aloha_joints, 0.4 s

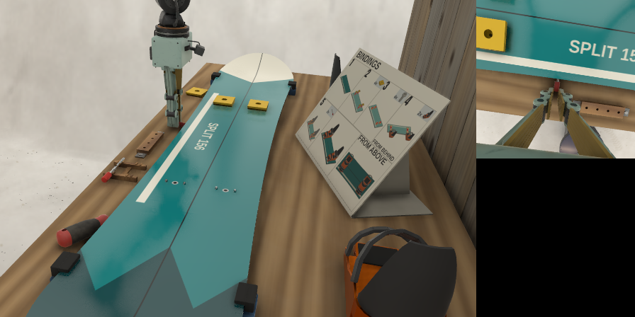R joints 64 44 95 -1 41 27, 390 -752 -5, 0 -2 -100, -100 1 0, 12. Torso joints 20. Base. Camera -760 -1088 483, 88 11 -46, 15 -99 7
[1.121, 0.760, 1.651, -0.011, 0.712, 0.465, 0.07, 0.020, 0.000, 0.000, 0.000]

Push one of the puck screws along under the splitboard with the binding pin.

[1.142, 0.771, 1.615, -0.001, 0.757, 0.436, 0.00, 0.020, 0.000, 0.000, 0.000]
